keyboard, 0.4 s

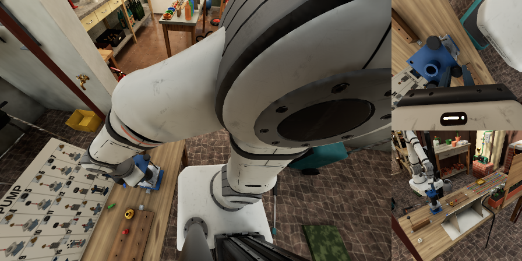R -216 518 110, 1 100 0, 78 -1 -63, 25. Base. Camera 788, 0 85 52, 100 0 0

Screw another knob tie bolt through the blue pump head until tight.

> f1 e48 x25
